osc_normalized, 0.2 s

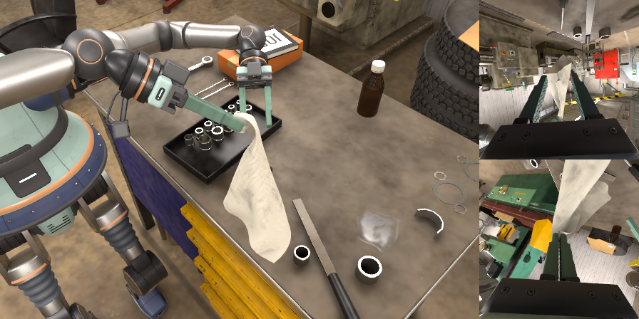R 474 289 1233, 56 62 -56, -83 41 -37, 2. L 341 452 1046, 71 -59 -38, 64 77 0, 44. Camera 843 4 1651, -53 42 -73, 65 76 -4

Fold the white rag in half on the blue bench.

[0.000, 0.000, 0.000, 0.000, 0.000, 0.000, 0.99, 0.000, 0.000, 0.000, 0.000, 0.000, 0.000, -0.09]
